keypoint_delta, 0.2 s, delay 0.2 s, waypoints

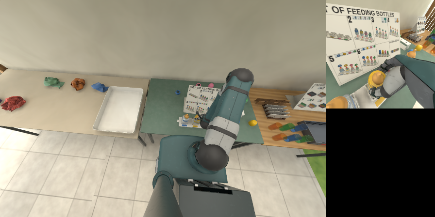R 319 903 385, -33 88 34, 89 18 42, 53, tips 15 14 124, 24 81 126, 6 82 125. Base. Camera 1037, 0 88 47, 100 0 0

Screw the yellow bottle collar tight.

R473486558579526351523527427t500497500i500503500m500502500 B500500500
